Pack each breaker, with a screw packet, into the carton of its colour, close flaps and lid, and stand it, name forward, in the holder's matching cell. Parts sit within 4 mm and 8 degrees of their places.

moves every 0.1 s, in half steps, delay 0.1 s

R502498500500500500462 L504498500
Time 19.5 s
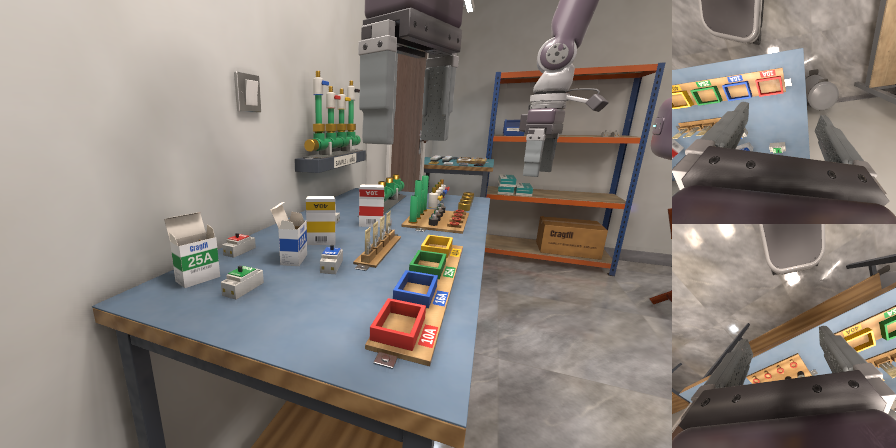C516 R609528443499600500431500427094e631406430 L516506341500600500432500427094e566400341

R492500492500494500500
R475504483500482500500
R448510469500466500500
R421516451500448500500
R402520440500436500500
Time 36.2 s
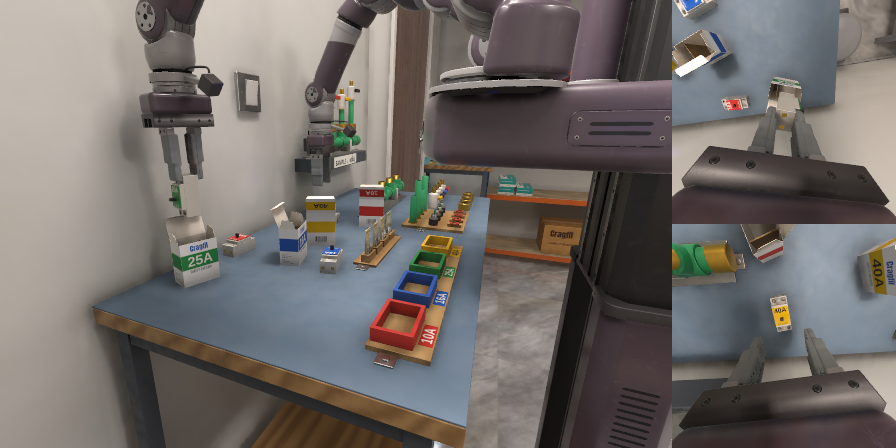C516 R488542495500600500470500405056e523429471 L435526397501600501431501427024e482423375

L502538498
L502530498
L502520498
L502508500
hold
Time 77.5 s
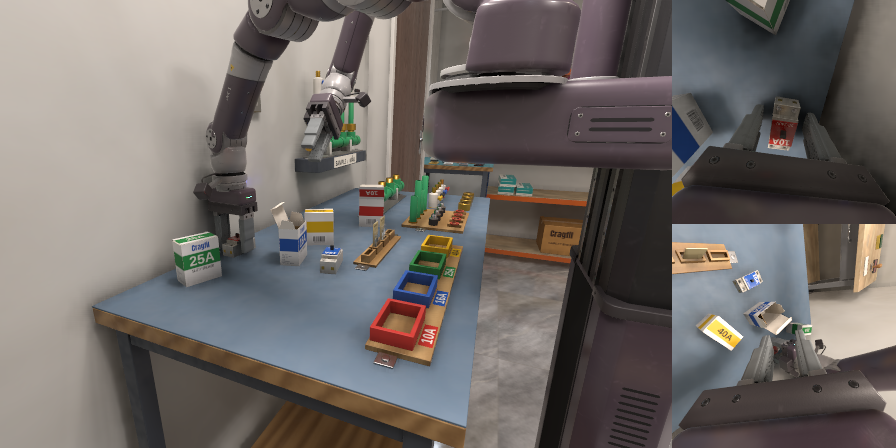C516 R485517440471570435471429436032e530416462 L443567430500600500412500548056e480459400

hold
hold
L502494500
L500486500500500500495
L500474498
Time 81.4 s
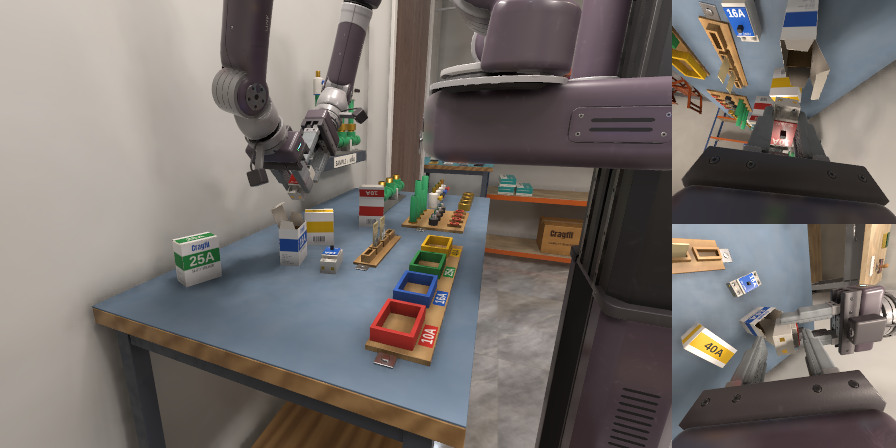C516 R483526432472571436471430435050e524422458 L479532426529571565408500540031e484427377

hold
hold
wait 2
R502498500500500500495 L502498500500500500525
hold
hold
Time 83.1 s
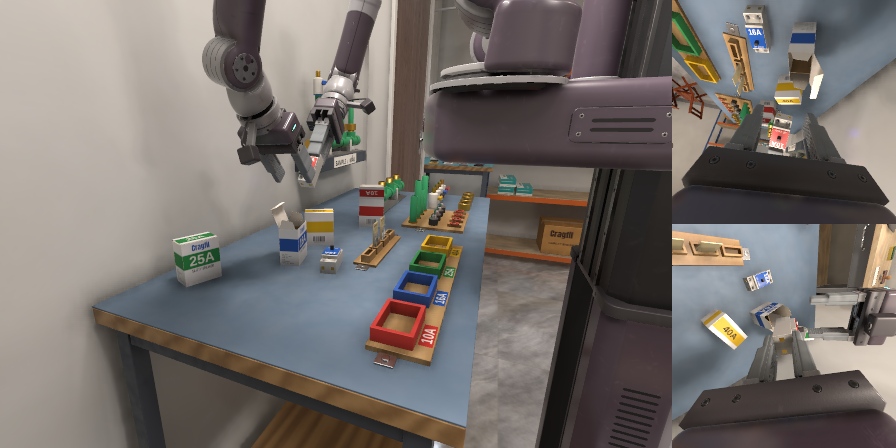C516 R489520443475577442489438423024e533414461 L480528418527581552408506538056e490417376

R561490579550428529500 L553542485441490516500
R557494575547430523500 L547538485447488519500
R548498565541436518500 L537530488459490520500
R542498558535442512500 L531524488467492518500
R546500559535438510500 L527520488475492516500
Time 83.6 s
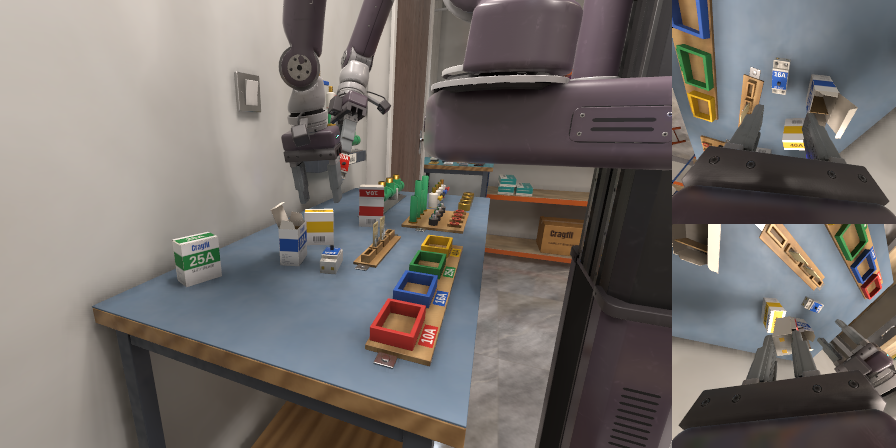C516 R502519461484591463547474416024e541408461 L491538415511598514404507527056e500415391

R554504571541426508500 L522516493483492515500
R559510577542418503500e512488507 L516510497491494511500e513504519
R559514577538416500500
R548516563532430496500 L502500498
R533512544524450495500
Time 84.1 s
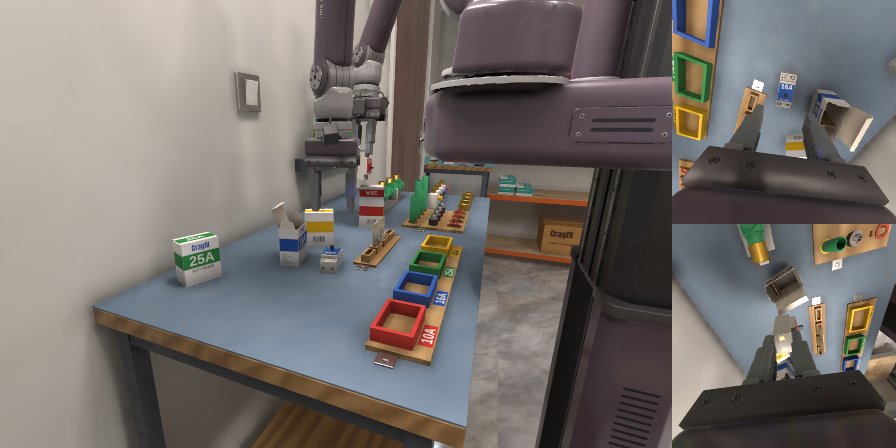C516 R517521480495599489592500462024e546405462 L496542414500600500402500521056e505417400

R520508525514470495500
R511502509506486498500
hold
hold
hold
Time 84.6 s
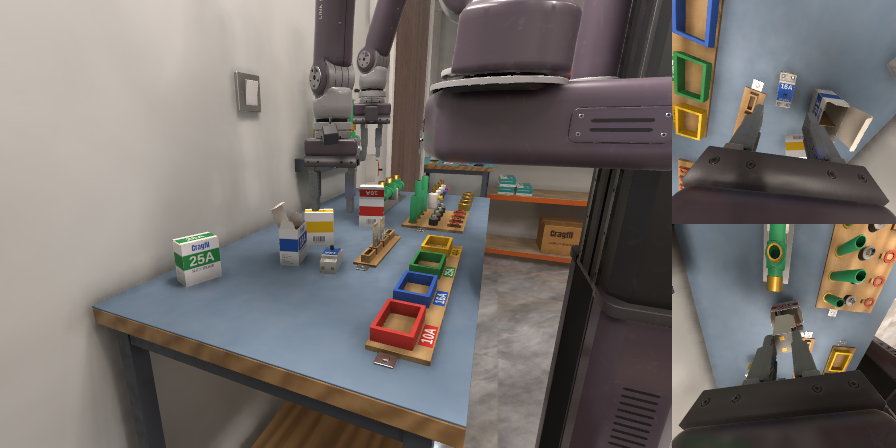C516 R522523487500600499599500487024e547405463 L496542414500600500402500521056e505417400

hold
R504510492498500500500
R505524488494500500500
R506534492
R502536496
R502530496
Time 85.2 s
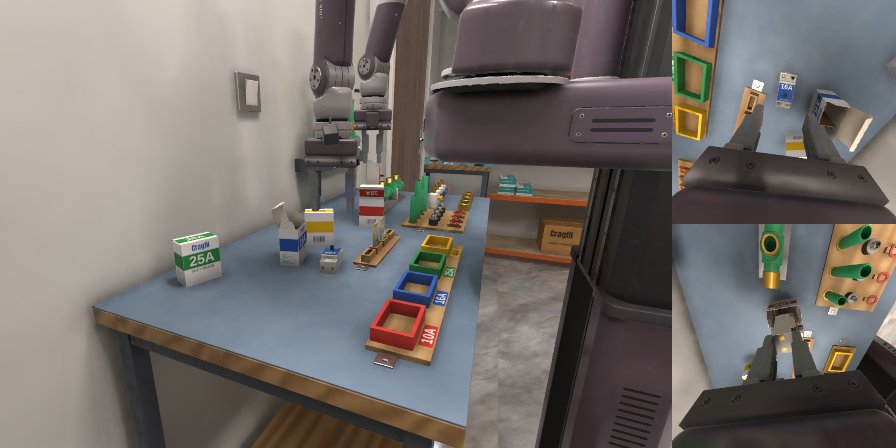C516 R522529485500600496599499487024e543410467 L496542414500600500402500521056e505417400

R502518498
R502508498
hold
hold
hold
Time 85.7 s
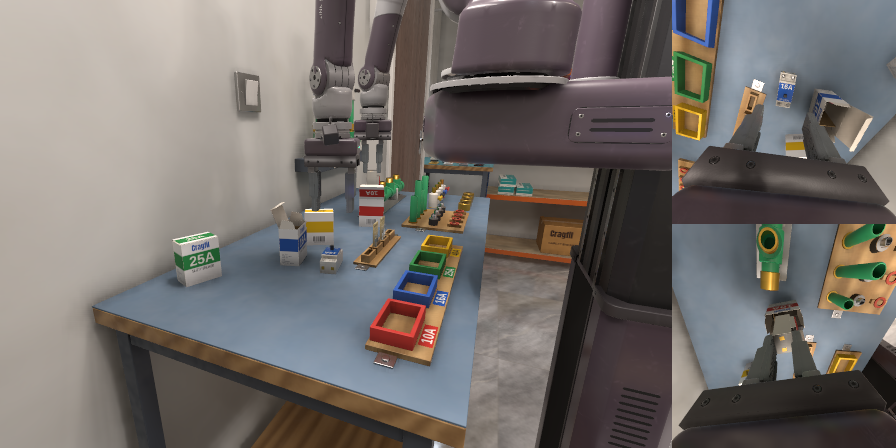C516 R522533485500600497599500487024e542412468 L496542414500600500402500521056e505417400

R500502498 L500518498
R500506498 L500540498
R500514498 L500564498
R500520498 L500580498
R500532498 L500580498
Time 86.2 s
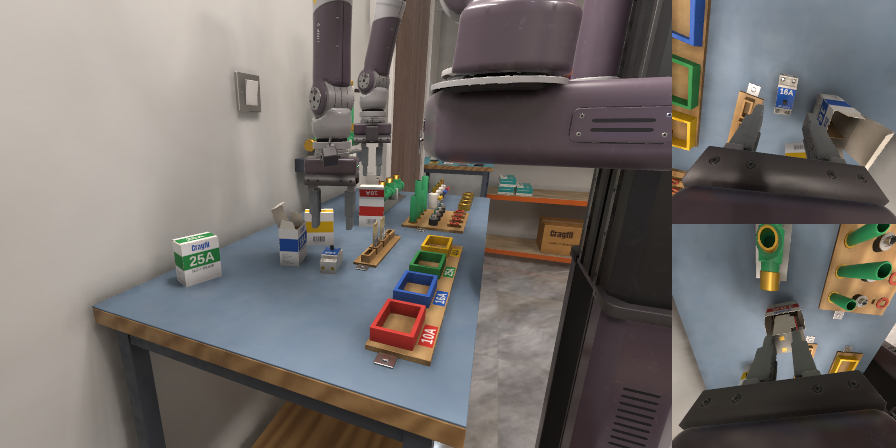C516 R522536485500600497599500487024e541413469 L496553414500600499402500521056e503424404

R498542496 L502568498502498502500
R498552498500500502500 L502548498
R502554498 L502528498
R504544498 L502512498
R502532498
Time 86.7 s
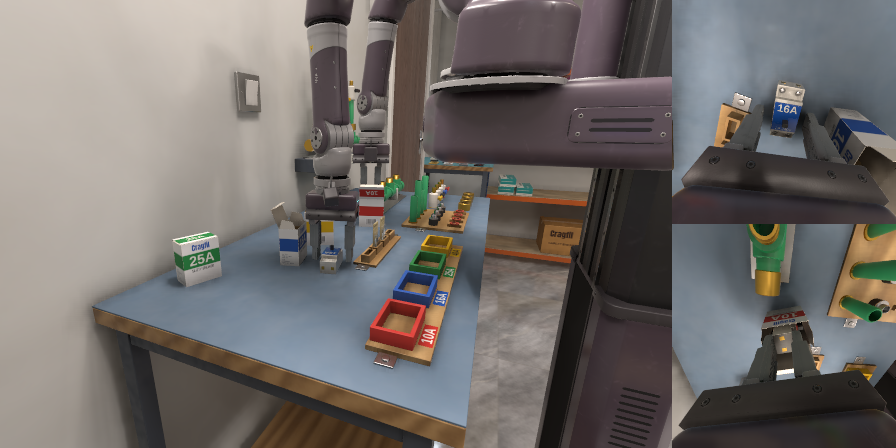C516 R522549486500600496599500487024e536424474 L496567414500600500402500520056e499440411

R502516496
hold
hold
hold
R502498498500500500510 L500500498500500500472
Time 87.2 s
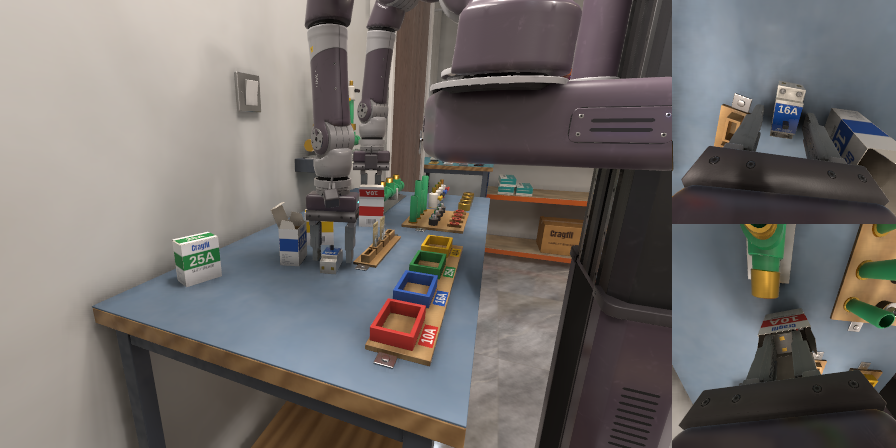C516 R522553485499600496599500487024e534428475 L496567414500600500402500520056e499440411

R502498498500500500506
hold
hold
R500496498 L502496498
R498482498 L502490498500500500495
R496470498 L500482498
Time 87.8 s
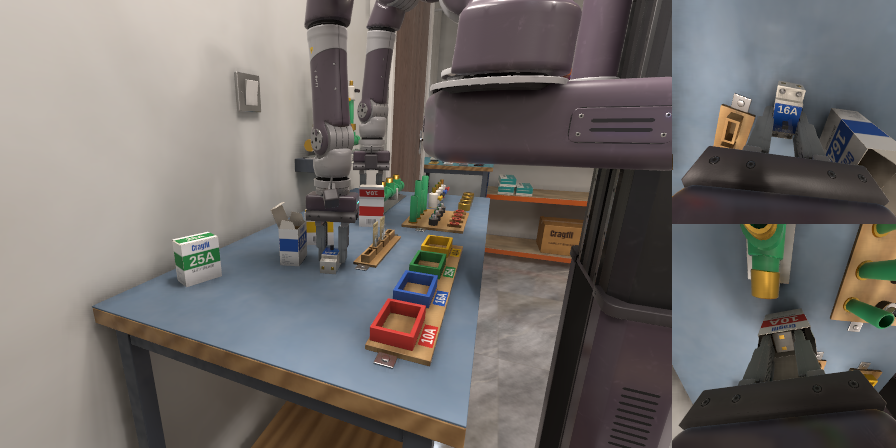C516 R522552486499600496599500487030e535427475 L496567414500600500402500520031e499440411

R488476499 L500466498
R480486499 L500456496498498498500
R486478499 L502464496491488490500
R496460498 L502474500485472483500
R497456490496508500500 L502468506487450483500
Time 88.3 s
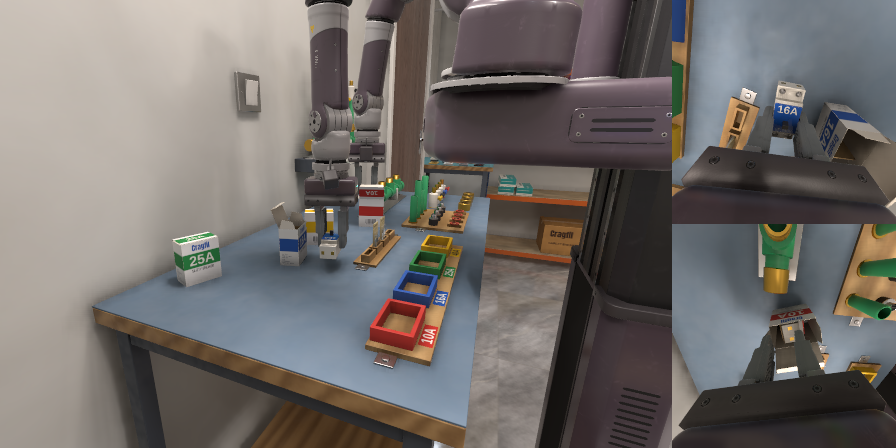C516 R518547486499600496599500487030e535423473 L496559414503600497401503516031e500433408

R493454484492520502500 L501458512493430486500
R488438473486536503500 L499452516499416488500
R482422461480548503500 L497450518501410488500
R477426451474560500500 L495448518501410486500
R473442448468570498500 L495450518501410484500
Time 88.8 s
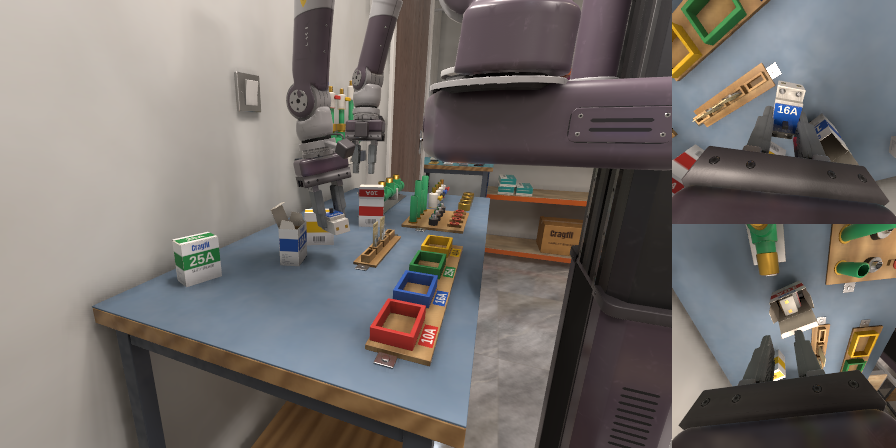C516 R516531481495599488593500463030e541412467 L496548418519598500414516451031e498425402

R471466444464574494500 L495458520501410482500
R469484444461576490500 L495468522501410480500
R468492442457576485500 L495480522501412478500
R468494442455574483500 L495490522502412474500
R468496442455572479500 L495494520504414470500
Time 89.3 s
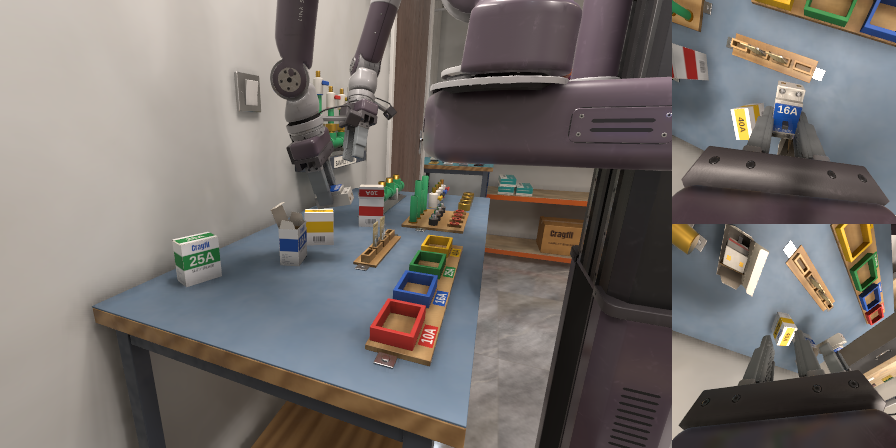C516 R507523465483590460541469414030e541410466 L494538425528593523493526404031e494420393

R470496440454568473500 L495496520504416466500
R473494444454564471500 L495496520504416462500
R475494449456556473500 L495496522503418458500
R482496463467540478500 L495494520505426456500
R491498477477526485500 L495494518505434458500
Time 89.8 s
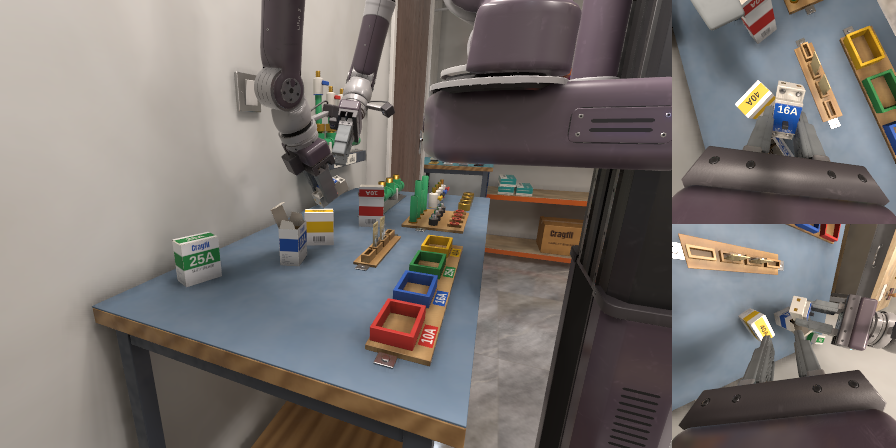C516 R499521452474576440484436425030e536415468 L492537431531582548565518427031e489423391

R495498486488514493500 L497496514508450467500
L498496508509468479500
R502498498 L500496502505484490500
L502498500
hold
